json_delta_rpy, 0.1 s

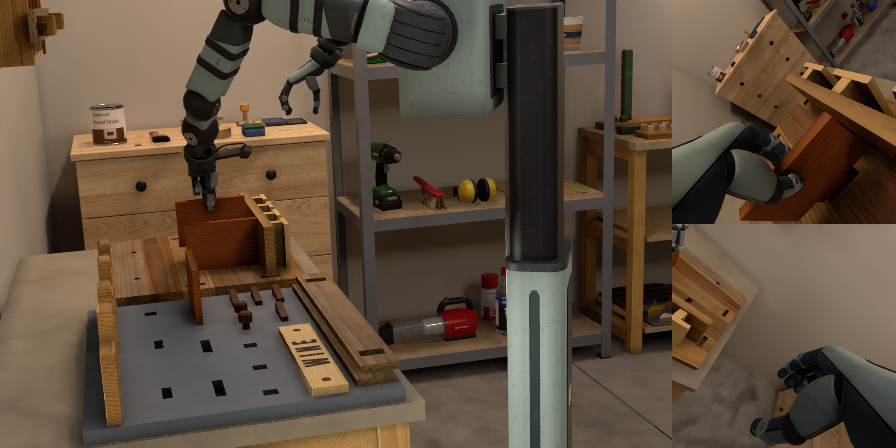R 468 -351 274, 1 0 -100, 98 18 1, 50, tips 13 8 105, 18 71 106, 3 71 105, -10 72 102. L 548 16 125, 0 -3 -100, -48 87 -2, 7, tips 13 -30 104, 20 -49 105, 6 -50 105, -8 -36 47. Base. Camera -289 1819 540, 29 -93 -23, -96 -29 -5

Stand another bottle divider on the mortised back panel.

{"left": {"position": {"x": -1.9, "y": -1.0, "z": -1.5}, "rotation": {"roll": 0.4, "pitch": -0.1, "yaw": 0.2}, "grip": 0.00}}
